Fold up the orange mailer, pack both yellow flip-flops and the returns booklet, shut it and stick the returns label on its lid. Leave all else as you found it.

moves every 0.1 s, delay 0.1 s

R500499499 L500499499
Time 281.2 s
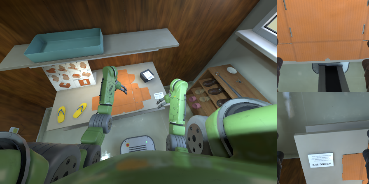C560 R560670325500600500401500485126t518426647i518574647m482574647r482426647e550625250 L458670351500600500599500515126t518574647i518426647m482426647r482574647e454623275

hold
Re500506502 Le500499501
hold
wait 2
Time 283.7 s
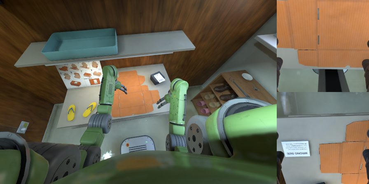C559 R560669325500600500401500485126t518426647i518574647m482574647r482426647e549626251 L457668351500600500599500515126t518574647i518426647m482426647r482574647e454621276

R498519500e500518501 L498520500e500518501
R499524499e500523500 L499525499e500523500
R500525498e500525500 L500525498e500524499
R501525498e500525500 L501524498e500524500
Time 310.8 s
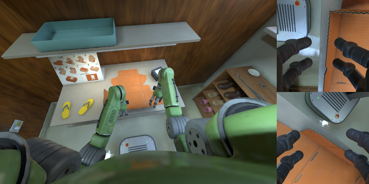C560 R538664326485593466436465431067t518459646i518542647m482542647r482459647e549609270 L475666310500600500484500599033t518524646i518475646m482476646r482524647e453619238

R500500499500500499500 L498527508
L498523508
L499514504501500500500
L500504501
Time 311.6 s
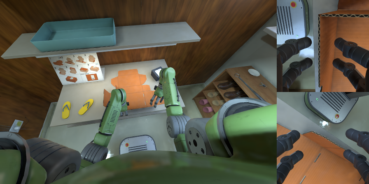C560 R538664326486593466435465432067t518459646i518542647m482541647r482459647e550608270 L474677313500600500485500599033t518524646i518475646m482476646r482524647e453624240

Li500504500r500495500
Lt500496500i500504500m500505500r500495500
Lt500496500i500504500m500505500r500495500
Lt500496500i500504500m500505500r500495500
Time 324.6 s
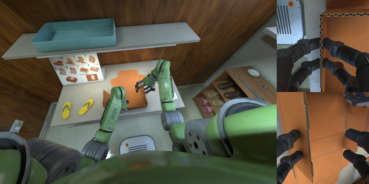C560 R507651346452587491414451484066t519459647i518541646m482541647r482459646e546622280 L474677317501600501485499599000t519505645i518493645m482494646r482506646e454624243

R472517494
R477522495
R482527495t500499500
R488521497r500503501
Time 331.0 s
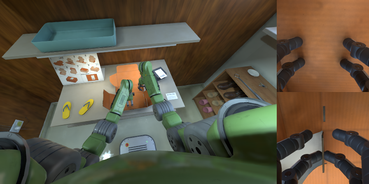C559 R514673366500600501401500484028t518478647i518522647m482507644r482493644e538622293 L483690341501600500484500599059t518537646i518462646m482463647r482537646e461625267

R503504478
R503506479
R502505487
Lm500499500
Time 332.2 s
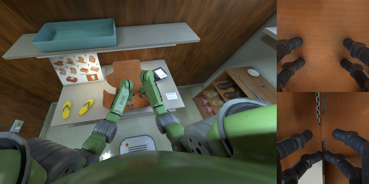C559 R517678350500600500401500485028t518478647i518522647m482507644r482493644e541628279 L483690341500600500484500599058t518537646i518463647m482463647r482537647e461625267

R502520485
R501513491 Li500507501
hold
hold
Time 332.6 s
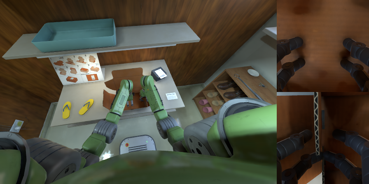C559 R517684345500600500401500485028t518478647i518522647m482507644r482493644e543631274 L483690341501600500484500599058t518537646i518463646m482464646r482537646e461625267

Rt500510500i500491500m500491496r500509496
Rt500516498i500489498m500487493r500513493
Rt500516498i500489498
Rt500512497i500488497 Lm500498501
Ri500490497
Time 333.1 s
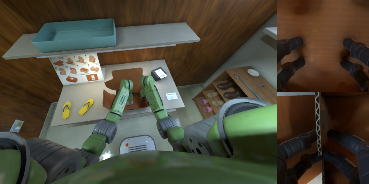C559 R517684345500600500401500485005t518491645i518513646m482507644r482493644e543631274 L483690341500600500484500599058t518537646i518463646m482463646r482537646e461625267

Rt500505498i500489497
Rt500508497i500489496
hold
hold
Rt500504498m500492497r500509497
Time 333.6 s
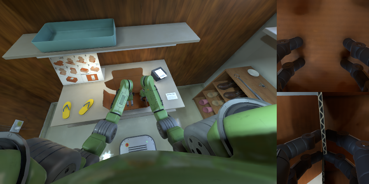C559 R517684345500600500401500485000t518494646i518509646m482507644r482493644e543631274 L483690341501600500484500599058t518537646i518463647m482463647r482537646e461625267

Rt500506497m500488495r500512495
Rt500509495m500487494r500513494 Lr500508502
R500503499t501511493m500487493 Lm500497500
R499508501t501513493
R497513503t501513492m500487493r500514493
R496517504 Lr500508501
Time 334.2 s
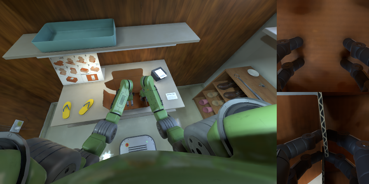C559 R517685346500600500401500485000t519496644i518510646m482507644r482493644e543631274 L483690341500600500483500599058t518537646i518463647m482462647r482537647e461625268

R496521505 Lm500501500
R497522505 Li500505501
R497521504 Li500504501m500502500r500506501
R498516503 Lr500505501
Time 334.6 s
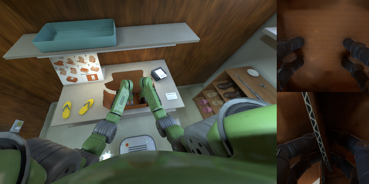C559 R515691348500600500401500485000t519497643i518511646m482506643r482493644e542632276 L483690341500600500483500599057t518537646i518465647m482461647r482539647e461626268

R499513502501500500500t499501502i500493498 Li500503501m500502500
R500510501508500501500m500490496 Lm500502500
R500506500515500501500t498503502 Li500501501r500503500
R500506501512500501500t498505500m500489495 Li500501501r500502500
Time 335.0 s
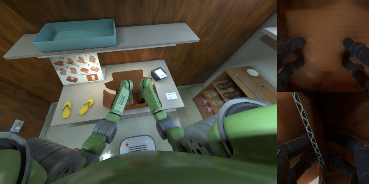C559 R515690348499600508401500485000t519496645i518510645m482506643r482492644e542633274 L482690342500600501483500599056t518537646i518465647m482463647r482539647e461626268

Rt498505499 Li500501501
R500509502t499505498i500494498r500513494
Li500500501r500502501
Lr500502501
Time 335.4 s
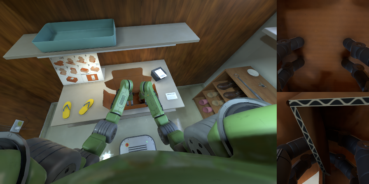C559 R515690348498599515401500485000t518497645i518511645m482507643r482492644e544635268 L482690341500600500483500599057t518537646i518464646m482462646r482539647e461625268

L499506499t500497500i500504500m500504500r500498500
L499483499t500491500i500505500m500509500r500492500
L499458500t500490500i500505500m500510500r500488500
L497444501500498500500t500495500i500505500m500505500
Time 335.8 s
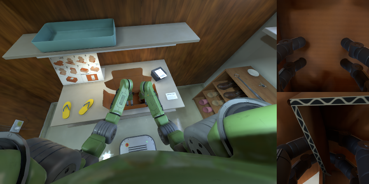C559 R515690347498599515401500484000t518497645i518511645m482507643r482492644e544635267 L482685340500600500483500599048t518532647i518468647m482467647r482535647e461625267

L493447499499495499500t500497500i500505500m500504500r500495500
L487457497498488498500t500498500i500503500m500503500r500498500
L480469496497481498500t500493499i500508498m500510498r500492498
L473480496496475497500t500498500i500503500m500503500r500497500
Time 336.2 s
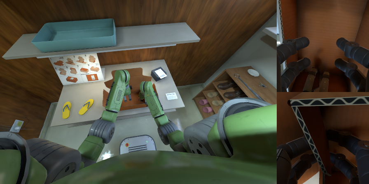C559 R515690347498599515401500485000t518497645i518511645m482507643r482492644e544635267 L479665340502600500471501596039t518527646i518472646m482473647r482528647e460618267

L468487495496471496500t500501500i500501500m500499500r500500501
L466490495496470495500i500498501r500503501
L465490494496469495500
Re501503498 L466490495496469496500e488493495
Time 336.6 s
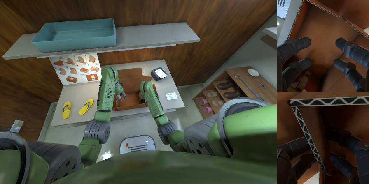C559 R515690347498599515401500485000t518497645i518511645m482507643r482492644e545635267 L465658337510599498435508576036t518526646i518475646m482474646r482526647e455617265

L466491495496469496500e488491495
Re501502497 L466491494496470496500e489489494
Re501503497 L467491494496470495500e489489494
Re501504498 L467491494496470495500e490491495
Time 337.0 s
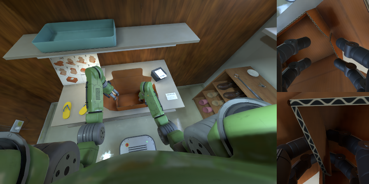C559 R515691347498599515401500485000t518497645i518511645m482507643r482492644e545636267 L451655335518598499409517538037t518526646i518474646m482474646r482526647e450614262

L466491495496470495500
L464493495496472494500
Re501503498 L461498496497476492500e485496500
L455508498499484486500
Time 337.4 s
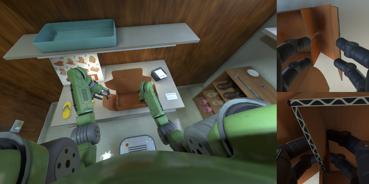C559 R515691347498599515401500485000t518497645i518511645m482507643r482492644e545636267 L436652332527596503404527496037t518526646i518474646m482474646r482526647e445612261

L451517499501492481500
L459526500502497482500
L474532501502499485500
L495534502502500490500
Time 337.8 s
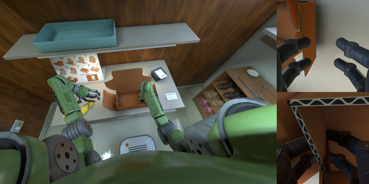C559 R515691347498599515401500485000t518497645i518511645m482507643r482492644e545637267 L419659332550586508415551486037t518526646i518474646m482474646r482526647e434612264

L513531503502501495500
L526521504
L532512504
L535506505500500500500
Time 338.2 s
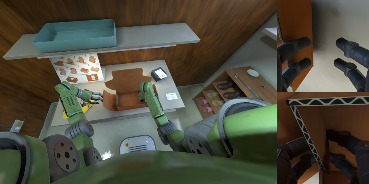C559 R515691347498599515401500484000t518497645i518511645m482507643r482492644e545637267 L425670333556582509419557487037t518526646i518474646m482474646r482526647e433619265

L536503505
L535502505500500500500
L534502505500500501500
L533501505500500501500
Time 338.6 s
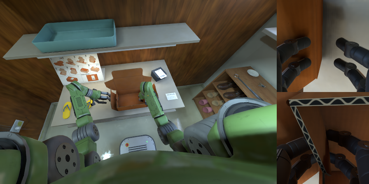C559 R515691347498599515401500485000t518497645i518511645m482507643r482492644e545637267 L440672335556582509419557487037t518526646i518474646m482474646r482526647e439623262

L532501505500500502500
L531502505500500503500
L528502505499500506500i500499500
L522502503498500512500m500498501
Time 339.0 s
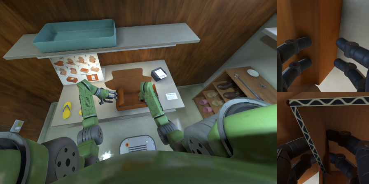C559 R515691348498599515401500485000t518497645i518511645m482507643r482492644e545637267 L454672338551586508416552487034t518526646i518476646m482475646r482526647e446625260

L516504502497500519500i500496501
L511507502497500523500m500498501
L508509501496500524500i500497501
L506512501496500526500i500497501m500499501
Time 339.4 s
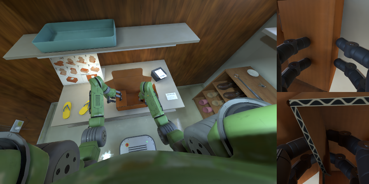C559 R515691348498599515401500485000t518497645i518511645m482507643r482492644e545637267 L458674338527596505405528485037t518526646i518473646m482473647r482526647e449625260

L505513501496500525500i500499501
L502509501498500515500i500501500
hold
L499502500m500501500
